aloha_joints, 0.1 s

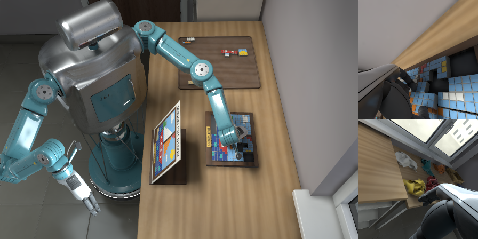R joints 47 56 -13 124 56 -102 36, 474 -329 230, 0 0 -100, 100 0 0, 96, tips 15 -12 123, 21 106 124, 4 106 125. L joints 90 17 -108 43 73 -101 112, 568 324 36, -30 0 -96, 1 -100 0, 22, tips 17 -21 107, 17 -71 108, 7 -45 63. Torso joints 289. Base. Camera 1015 -354 1299, -45 36 -82, 65 76 -2
[1.563, 0.303, -1.880, 0.742, 1.272, -1.760, 1.952, 0.22, 0.017, -0.021, 0.107, 0.017, -0.071, 0.108, 0.007, -0.045, 0.063, 0.827, 0.972, -0.226, 2.173, 0.980, -1.772, 0.622, 1.00, 0.015, -0.012, 0.123, 0.021, 0.106, 0.124, 0.004, 0.106, 0.125, 0.289, 0.000, 0.000, 0.000]

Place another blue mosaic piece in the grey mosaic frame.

[1.574, 0.318, -1.876, 0.769, 1.272, -1.768, 1.961, 0.07, 0.017, -0.031, 0.104, 0.018, -0.061, 0.104, 0.007, -0.044, 0.063, 0.827, 0.973, -0.225, 2.173, 0.980, -1.772, 0.622, 1.00, 0.015, -0.012, 0.123, 0.021, 0.106, 0.124, 0.004, 0.106, 0.125, 0.289, 0.000, 0.000, 0.000]
